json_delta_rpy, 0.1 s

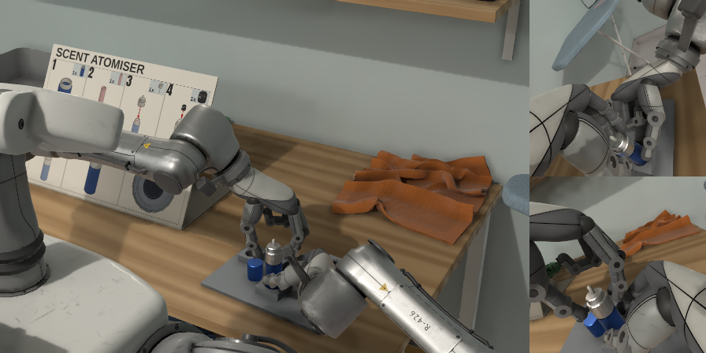R 568 -1 45, 13 85 -51, 99 -15 0, 11, tips 15 31 134, 16 68 135, 7 48 67, -11 46 60. L 568 7 89, -1 1 -100, -56 83 1, 33, tips 15 -26 135, 26 -76 136, 7 -75 136, -11 -44 70. Camera -372 -555 816, 75 46 -47, 52 -86 -1

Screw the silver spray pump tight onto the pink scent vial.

{"right": {"grip": 0.00}, "left": {"position": {"x": 0.1, "y": -0.7, "z": 0.5}, "rotation": {"roll": 0.0, "pitch": 0.3, "yaw": 10.2}, "grip": 0.28, "thumb": {"thumb_x": 1.4, "thumb_y": -4.2, "thumb_z": 0.0}, "index": {"index_x": 0.0, "index_y": 2.4, "index_z": 0.0}, "middle": {"middle_x": 0.0, "middle_y": 3.1, "middle_z": 0.0}, "ring": {"ring_x": 0.0, "ring_y": 0.1, "ring_z": 1.4}}}
